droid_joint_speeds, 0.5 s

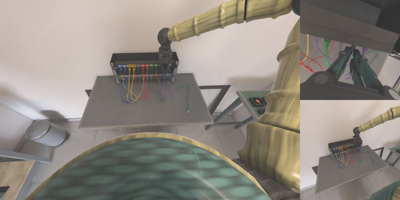R joints 125 29 45 104 -70 -64 62, 748 -144 183, 6 -11 -99, -5 -99 11, 12. Torso joints 737. Base. Head -3 54. Camera 124 -5 676, 59 -3 -81, -5 -100 0

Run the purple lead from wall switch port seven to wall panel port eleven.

[-0.07, 0.00, 0.06, -0.13, 0.10, -0.12, -0.18, 1.00, 0.001, 0.000, 0.000, 0.000, 0.00, 0.00]
